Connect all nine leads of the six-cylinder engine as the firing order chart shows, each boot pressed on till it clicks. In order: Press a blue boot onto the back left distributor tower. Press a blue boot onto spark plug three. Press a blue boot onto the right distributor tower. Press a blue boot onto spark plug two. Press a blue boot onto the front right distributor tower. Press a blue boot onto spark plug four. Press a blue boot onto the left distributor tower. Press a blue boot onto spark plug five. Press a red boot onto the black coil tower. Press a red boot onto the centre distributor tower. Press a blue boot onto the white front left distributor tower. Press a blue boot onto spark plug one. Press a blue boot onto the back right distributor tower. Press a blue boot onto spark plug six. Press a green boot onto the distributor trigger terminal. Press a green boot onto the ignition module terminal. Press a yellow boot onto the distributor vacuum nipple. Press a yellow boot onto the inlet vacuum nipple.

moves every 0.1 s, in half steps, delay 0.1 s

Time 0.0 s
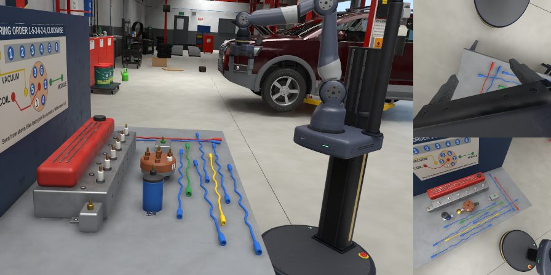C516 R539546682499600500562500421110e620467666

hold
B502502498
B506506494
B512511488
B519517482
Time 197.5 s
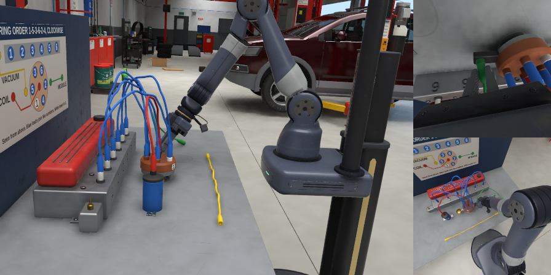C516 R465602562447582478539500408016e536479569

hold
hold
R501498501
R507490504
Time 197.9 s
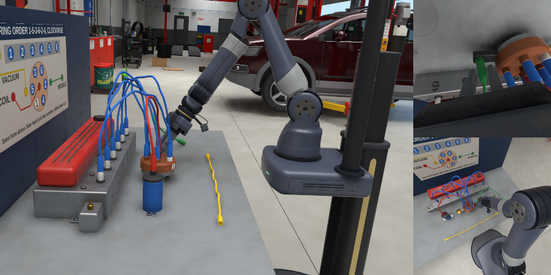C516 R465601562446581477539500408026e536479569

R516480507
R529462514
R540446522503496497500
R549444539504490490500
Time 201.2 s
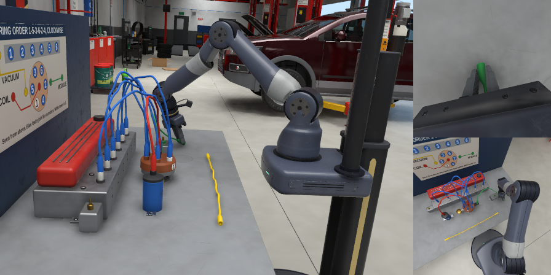C516 R480616634533592522556500417016e517504594

hold
hold
R501490499
R501478499499500501500
R500460494493502510500
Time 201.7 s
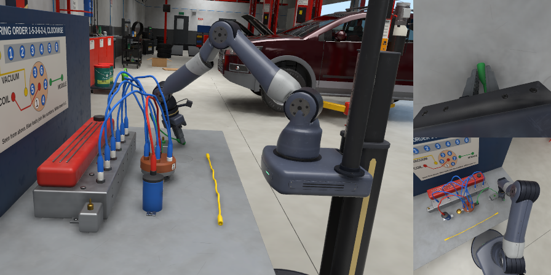C516 R480615634533592522556500417016e517504594

R498446490488504519500
R495442482482506530500
R490444473477508539500
R484450468473510543500
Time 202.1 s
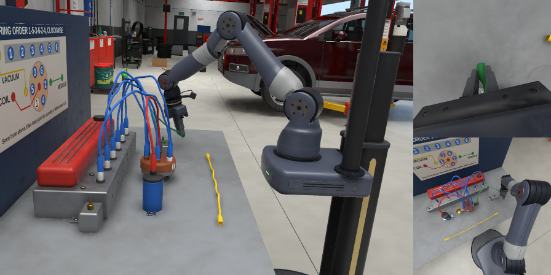C516 R479605631520597514554500416016e525494593

R479458464471510544500
R474466461473510546500
R467474460474510547500
R462484461476510549500
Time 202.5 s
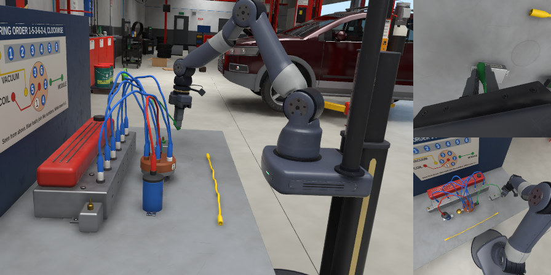C516 R474596624488599493548500412016e537484592

R460494461477510547500
R461508468481510540500
R466520475485508533500
R477520486491504521500
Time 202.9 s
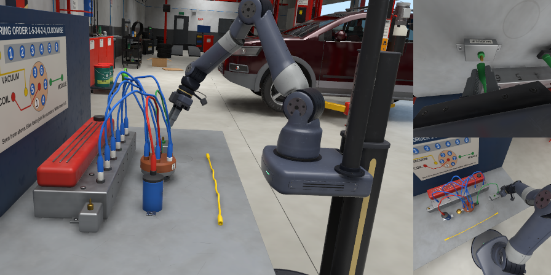C516 R465594616455587479541500409016e540483593

R490516493496502510500
R497508497499502504500
hold
R503500500
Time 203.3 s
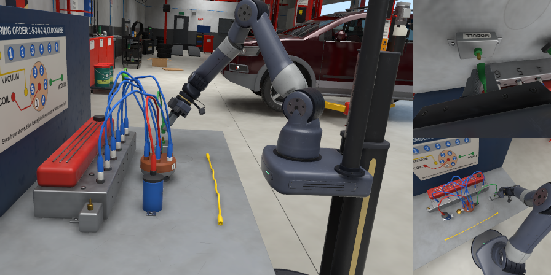C516 R462598614446581477539500408016e538485595

hold
hold
R501504499499500501500
R501508499499500504500
R501514501
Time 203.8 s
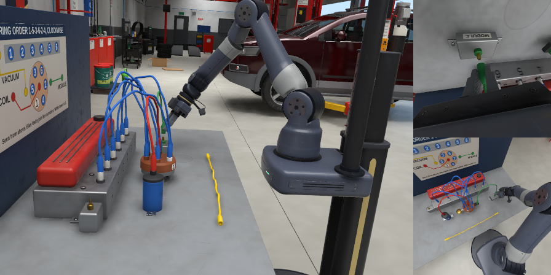C516 R462599614445580477539500408016e538486596

R501520501500500503500
R501522499
R501522499499500501500
R501524499
